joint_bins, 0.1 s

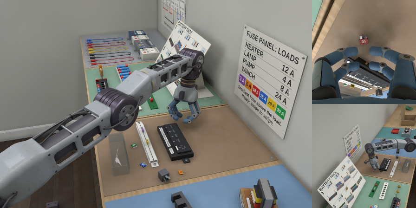R joints 28 77 13 -2 101 78, 961 -360 25, -19 5 -98, -28 -96 0, 21, tips 18 -19 131, 18 18 130, -18 18 131, -18 -18 131. Torso joints 342. Base. Camera 13 -491 681, 83 21 -52, 24 -97 -1

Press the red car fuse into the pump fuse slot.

128 126 133 128 125 127 42 128 128 128 128 128 128 128 128 128 128 128 128 128 128 128 128
